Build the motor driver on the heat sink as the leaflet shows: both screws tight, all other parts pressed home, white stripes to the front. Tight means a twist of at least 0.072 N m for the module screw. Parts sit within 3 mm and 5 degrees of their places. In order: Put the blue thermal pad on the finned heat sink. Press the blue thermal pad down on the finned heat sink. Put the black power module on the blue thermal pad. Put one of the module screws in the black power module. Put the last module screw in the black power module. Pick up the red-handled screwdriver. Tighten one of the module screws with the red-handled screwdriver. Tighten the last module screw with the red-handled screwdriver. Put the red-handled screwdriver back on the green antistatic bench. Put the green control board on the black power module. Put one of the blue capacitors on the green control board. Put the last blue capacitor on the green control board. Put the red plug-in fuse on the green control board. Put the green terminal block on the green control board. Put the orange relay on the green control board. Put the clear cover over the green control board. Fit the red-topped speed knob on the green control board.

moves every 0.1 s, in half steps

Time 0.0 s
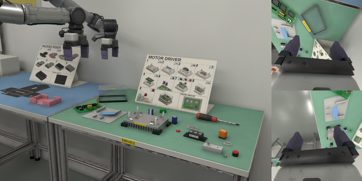C516 R435548542500600500549500587094e368497495 L462561636500600500549500587094e432515712

hold
R500494500 L500494500
R500480500e500482500 L500480500e500482500
R500464500e500464500 L500464500e500464500
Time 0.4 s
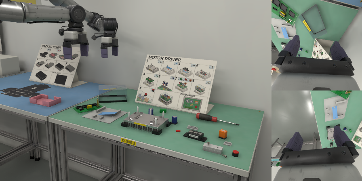C516 R435545542500600500549500587094e368496495 L462558636500600500549500587094e433513712

R502454501e500454500 L502454501e500454500
R500450500e501454498 L500450500e502454501
R500452500e501456498 L500452500e502458501
R500460500e500460500 L500460500e500462500
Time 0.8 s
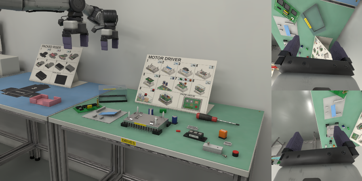C516 R435534542500600500549500587094e368486495 L462548636500600500549500587094e433504712

R500470500e499466502 L500470500e498464499
R500484500e499476504 L500484500e496474499
Le498490499
hold
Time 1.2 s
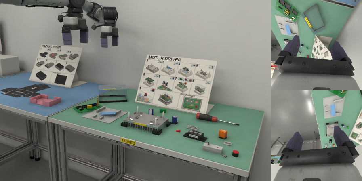C516 R435531542500600500549500587094e368480495 L462545636500600500549500587094e432498712

hold
hold
L507512483500504500460
L513530464500508500460
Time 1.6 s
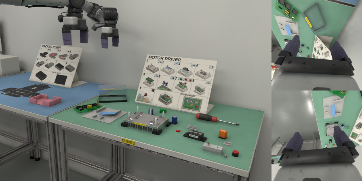C516 R435531542500600500549500587094e368481495 L463547633500600500551500586094e433499710

L520550443500510500460
L527564433500514500500
L528570429500516500500
L526570435500514500465
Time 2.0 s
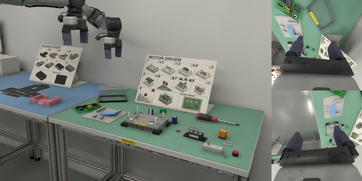C516 R435531542500600500549500587094e368481495 L469561619499600500560500580071e435507695

L520558450499510497500
L513542464499506497500
L508520481
L504506495500502500500
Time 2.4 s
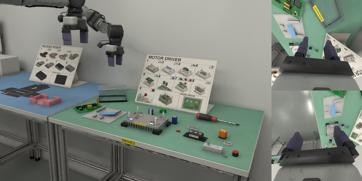C516 R435531542500600500549500587094e368481495 L471568612500600500563500578049e435511685

hold
hold
hold
B506500496
B516500489
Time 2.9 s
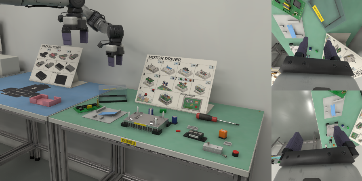C516 R435532541500600500550500587094e368481494 L472568612499600500564500577049e436511684

B529500481
B539501475
B548502469
B556503464
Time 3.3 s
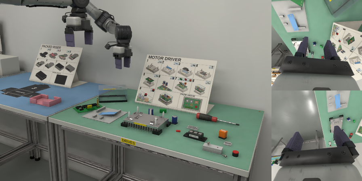C516 R443531526500600500556500583094e373481484 L485568594500600500569500572049e455511669

B561505461
B564507459
B564509458
B561511459
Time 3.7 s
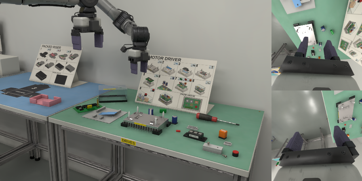C516 R456531500500600500566500575094e381481468 L506568563500600500577500563049e486511641

B557512462
B551512466
B543512471
B533510477
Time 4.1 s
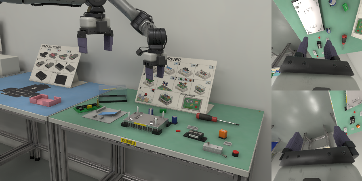C516 R466531480500600500573500568094e388481456 L523568536500600500584500555049e510511617

B523507484
L496502501 B512504491
hold
hold
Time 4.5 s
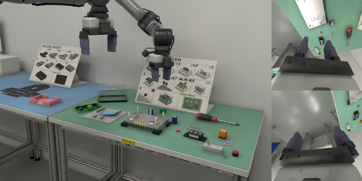C516 R469531474500600500576500566094e390481453 L527568529500600500585500552049e517511609

hold
hold
hold
hold
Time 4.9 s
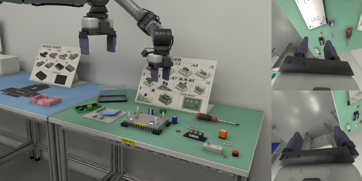C516 R468531475500600500575500566094e390481453 L527568529500600500585500552049e517511610

L475510513498492499500
L449522528497484497500
L421536545495478496500
L407544551494474494500
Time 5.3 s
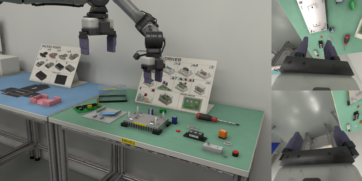C516 R468531475500600500575500566094e390481453 L517573535502600498579500561049e513515617

L401552555494472494500
L404556554494472494500
L406562553494472494500
L409568551494472494500
